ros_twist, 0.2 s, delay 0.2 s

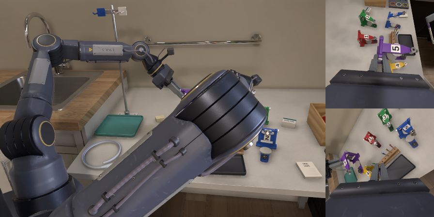R 618 54 195, 39 57 -72, 27 -82 -51, 5. L 604 295 188, 52 -42 -74, -64 -77 -1, 11. Camera 111 -533 615, 40 80 -45, 88 -47 -7

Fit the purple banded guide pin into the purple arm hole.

right_twist: {linear: {x: -0.064, y: 0.041, z: 0.084}, angular: {x: 0.30, y: -0.44, z: 0.48}}
right_gripper: {position: 0.000}
left_twist: {linear: {x: -0.063, y: -0.071, z: 0.036}, angular: {x: 0.01, y: 0.00, z: -0.72}}
left_gripper: {position: 0.000}
